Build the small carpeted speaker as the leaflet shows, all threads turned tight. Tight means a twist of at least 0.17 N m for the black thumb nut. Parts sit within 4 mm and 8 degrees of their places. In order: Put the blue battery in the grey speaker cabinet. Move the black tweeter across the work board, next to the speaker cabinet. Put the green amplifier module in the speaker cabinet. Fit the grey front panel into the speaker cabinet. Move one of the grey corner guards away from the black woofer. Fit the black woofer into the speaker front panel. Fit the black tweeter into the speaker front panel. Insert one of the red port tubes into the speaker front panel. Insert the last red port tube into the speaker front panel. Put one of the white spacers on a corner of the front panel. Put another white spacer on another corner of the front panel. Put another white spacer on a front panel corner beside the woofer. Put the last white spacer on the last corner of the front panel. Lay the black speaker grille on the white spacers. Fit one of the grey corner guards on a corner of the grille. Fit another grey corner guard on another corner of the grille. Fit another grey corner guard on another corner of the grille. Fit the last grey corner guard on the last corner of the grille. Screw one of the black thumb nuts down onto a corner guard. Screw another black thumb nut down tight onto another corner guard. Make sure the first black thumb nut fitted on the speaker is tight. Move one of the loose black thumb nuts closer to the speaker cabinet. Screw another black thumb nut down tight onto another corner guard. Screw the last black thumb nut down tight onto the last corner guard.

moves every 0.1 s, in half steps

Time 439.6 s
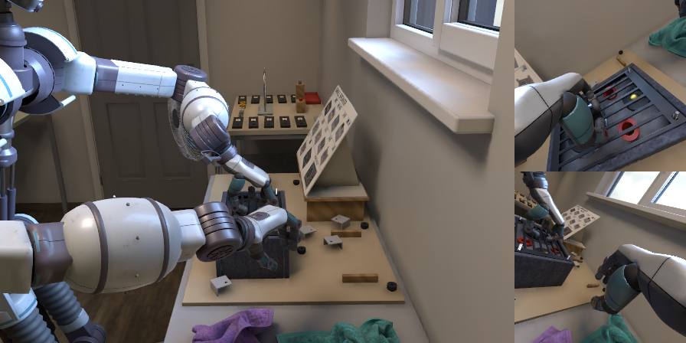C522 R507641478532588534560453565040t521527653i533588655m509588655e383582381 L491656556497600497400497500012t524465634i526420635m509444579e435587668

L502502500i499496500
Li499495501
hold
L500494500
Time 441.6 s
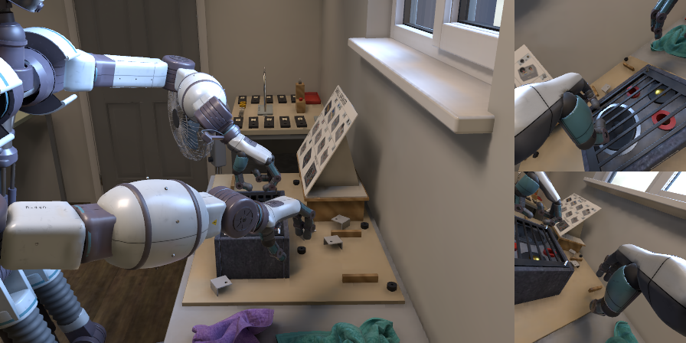C522 R515643494529592528567460562057t521519653i533597655m509597655e397580387 L495645573505600496401506515014t524466633i526417635m509445592e423580683

R539506574492516508500e562556550 L517494582496526483500e415480576
R552512595488522514500e585562573 L519498606495536478500e390474588
R562504614486528515500e603552592 L525492624492544473500e373468588
R562510616485528517500 L523498629488546474500e378466575
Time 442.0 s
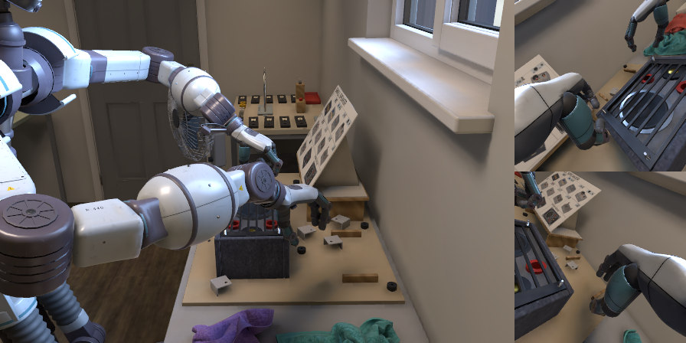C522 R525645513523596516580472553058t521519653i533597655m509597655e414590401 L500644595519598489411522540014t524466633i526417635m509445592e402575700

R546510590488522514500 L518500601488536481500
R528504552494514507500 L514496561491522487500
R516504527497510503500 L507496531496512493500
R514508520497508503500 L506498524497510495500
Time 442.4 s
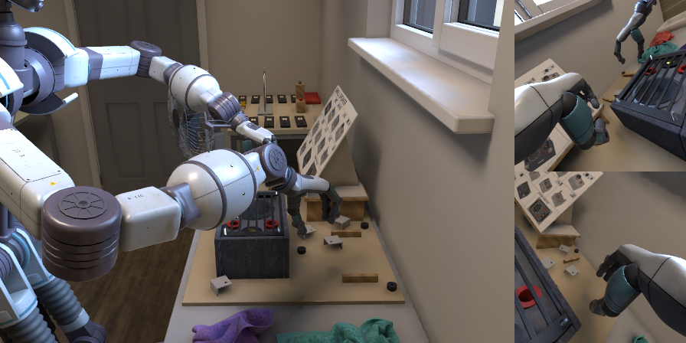C522 R531647524518598510587480546058t521519653i533597655m509597655e427594415 L502644607526595481421532552014t524466633i526417635m509445592e389570707

R514506526497506505500 L507498531497512495500
R517506533497506505500 L507502537495512495500
R517506533497506505500 L507502539495510495500
R515506531497508505500 L506500534495510495500
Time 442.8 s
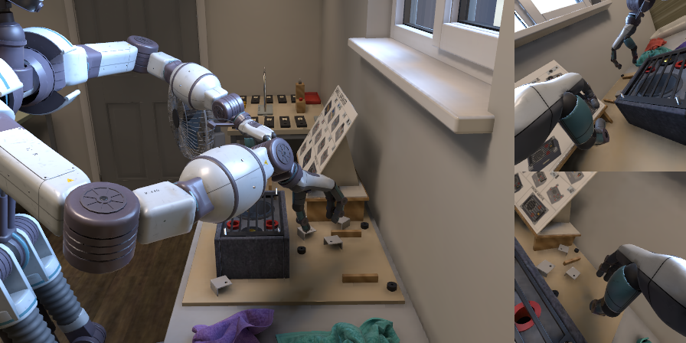C522 R534648531514599507589485542058t521519653i533597655m509597655e432596422 L504644615528593476427537557014t524466633i526417635m509445592e387566708

R514504526497508503500 L507498529497510495500e488494505
R515506524497506503500 L508498527497508495500e486510505
R515510524497506503500 L505502528497508497500e484520504
R516508529497506503500 L507498531497506497500
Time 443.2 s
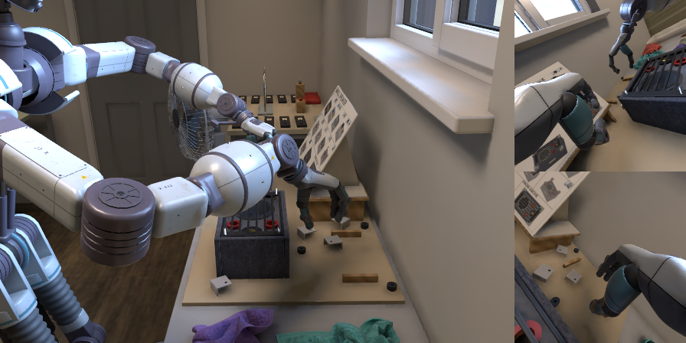C522 R537650536511599505592488538058t521519653i533597655m509597655e437596430 L506643620529591472432541561014t524466633i526417635m509445592e384567709

R514508528499506504500 L505500528497508497500
R514512528499506506500 L505502528497508495500
R515510524497506503500 L505500528497508495500
R517510531497506503500e525496541 L507498531497508495500
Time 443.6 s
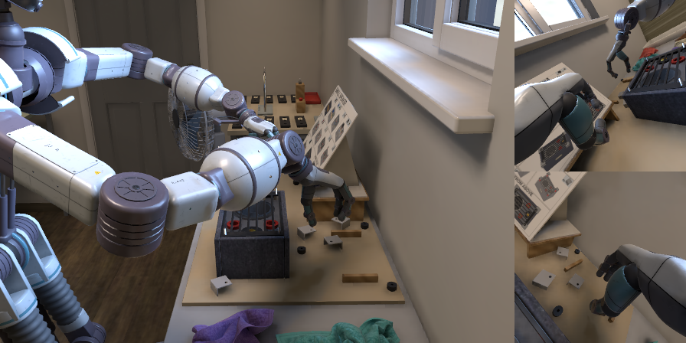C522 R540652541508600503594492534058t521519653i533597655m509597655e441597437 L507643626530590468437544564014t524466633i526417635m509445592e380572710

R530526553496510507500e536500571 L510498542497510495500
R541542576497514512500e542510603 L513500548495510497500
R538544571496512509500 L509500537
R527534550497508505500
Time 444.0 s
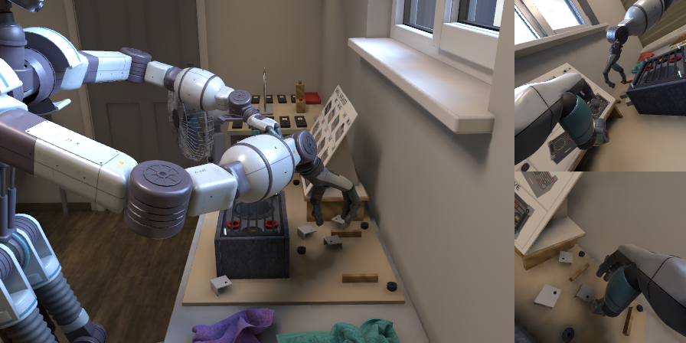C522 R547660555500600500597500526058t521519653i533597655m509597655e449599455 L509642634530588464441547566014t524466633i526417635m509445592e379576710

R513520524 L500498500500500498500
R503506505500502500500
R500500498 L497498495
hold
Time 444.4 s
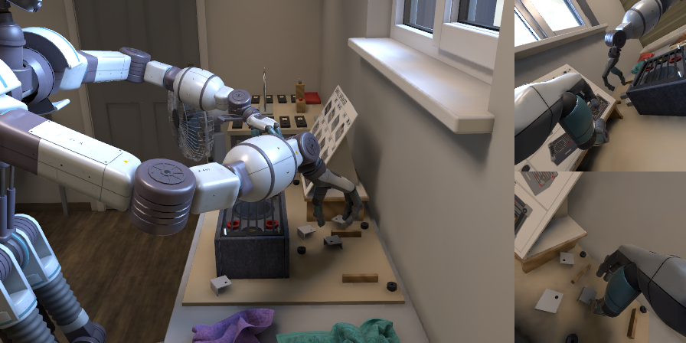C522 R548661556500600500597500525058t521519653i533597655m509597655e450599460 L508642633531588465442547566014t524466633i526417635m509445592e378576710

hold
hold
hold
hold
